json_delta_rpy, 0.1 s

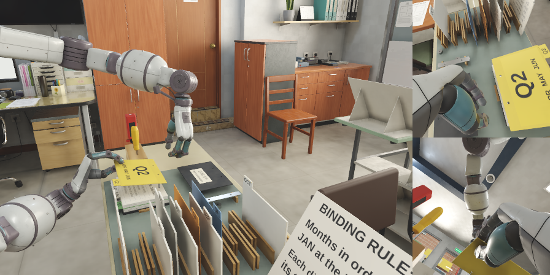R 446 411 894, 94 33 -3, 1 6 100, 0, tips 22 49 152, 34 66 154, 9 65 154. L 637 441 931, -43 29 -86, -47 73 49, 18, tips 21 -39 153, 30 -77 154, 6 -77 155. Base. Camera 751 -590 1351, 2 94 -34, 100 -2 -2

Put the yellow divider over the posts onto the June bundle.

{"right": {"position": {"x": 0.0, "y": -0.1, "z": -2.6}}}
